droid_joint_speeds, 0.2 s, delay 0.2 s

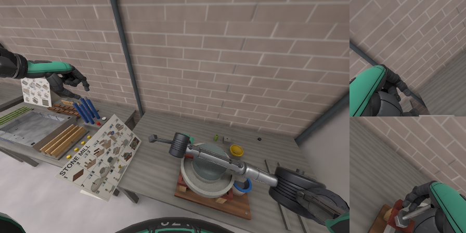R joints 37 25 -68 114 7 -99 82, 400 -27 286, 0 0 -100, 97 -26 0, 42, tips 15 18 124, 24 75 125, 6 75 125, -10 41 65, -21 39 59. L joints 17 60 16 118 78 -80 -1, 448 330 579, 23 -11 -97, -88 41 -26, 13, tips 15 -27 124, 15 -68 125, 7 -43 74, -10 -40 66, -22 -39 59. Torso joints 445. Base. Head 0 42. Camera 84 0 791, 74 0 -67, 0 -100 0

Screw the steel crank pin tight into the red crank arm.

[0.10, 0.47, -0.05, 0.27, 0.39, 0.80, -0.70, 0.56, 0.000, 0.000, 0.000, 0.000, 0.000, 0.000, 0.000, 0.000, 0.000, 0.000, 0.000, 0.000, 0.000, 0.000, 0.000, 0.00, 0.00, -0.01, 0.01, -0.01, 0.01, 0.01, 0.86, 0.000, 0.000, 0.000, 0.000, 0.000, 0.000, 0.000, 0.000, 0.000, 0.000, 0.000, 0.000, 0.000, 0.000, 0.000, 0.004, 0.000, 0.000, 0.00, 0.00, 0.00]
